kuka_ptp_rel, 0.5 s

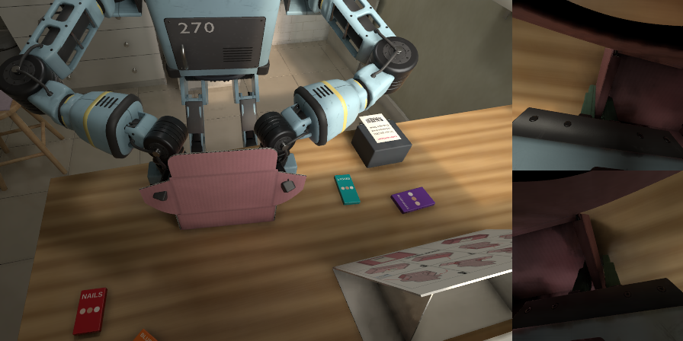R joints 93 29 -88 97 68 -84 68, 480 -116 28, 1 -1 -100, 1 -100 1, 20. L joints 99 28 -96 96 73 -79 72, 480 109 27, 1 1 -100, 2 -100 -1, 9. Torso joints 416. Base. Camera 945 0 683, -63 10 -77, 11 99 3

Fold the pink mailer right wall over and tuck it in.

R: PTP_REL {A1 0.00, A2 0.03, A3 0.01, A4 -0.01, A5 0.00, A6 0.01, A7 -0.05}
R: GRIP(2.8)
L: GRIP(0.0)
